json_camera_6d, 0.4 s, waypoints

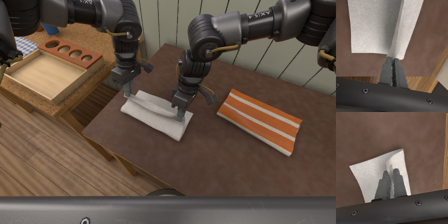R 46 18 572, -14 73 67, -47 55 -70, 8. L -161 -78 637, -11 72 69, -47 57 -67, 4. Base. Head 0 56. Camera 565, 0 -56 -83
{"right": {"position": [0.046, 0.018, 0.572], "rotation": [0.874, 0.405, -0.269, -0.467, 0.545, -0.696], "gripper": 0.008}, "left": {"position": [-0.161, -0.078, 0.637], "rotation": [0.873, 0.402, -0.275, -0.474, 0.570, -0.671], "gripper": 0.004}, "base": [0.000, 0.000, 0.000], "head": [-0.001, 0.979]}

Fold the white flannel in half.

{"right": {"position": [0.063, 0.007, 0.608], "rotation": [0.872, 0.406, -0.272, -0.461, 0.497, -0.736], "gripper": 0.005}, "left": {"position": [-0.145, -0.089, 0.672], "rotation": [0.874, 0.406, -0.268, -0.466, 0.538, -0.702], "gripper": 0.000}, "base": [0.000, 0.000, 0.000], "head": [-0.001, 0.978]}
